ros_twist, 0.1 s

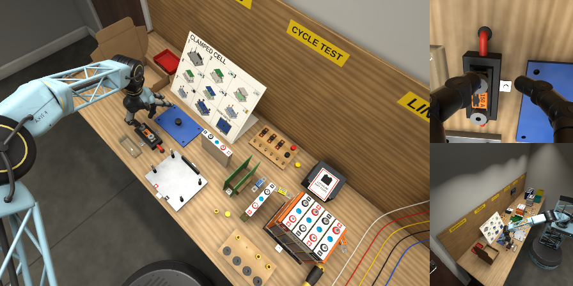R 646 -561 856, -1 3 -100, 2 -100 -3, 41, tips 0 -38 177, 30 125 157, 0 26 178, -30 125 157. Base. Camera 75 -357 1712, 29 -35 -89, -71 -70 4

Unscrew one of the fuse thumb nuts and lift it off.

twist: {linear: {x: 0.006, y: 0.050, z: 0.006}, angular: {x: 0.00, y: 0.00, z: 0.00}}
gripper: {position: 0.009}
thumb: {thumb_x: 0.000, thumb_y: 0.023, thumb_z: -0.006}
index: {index_x: 0.000, index_y: 0.000, index_z: 0.000}
middle: {middle_x: 0.000, middle_y: 0.000, middle_z: 0.000}
ring: {ring_x: 0.000, ring_y: 0.000, ring_z: 0.000}
cmd_vel: {linear: {x: 0.000, y: 0.000}, angular: {z: 0.00}}
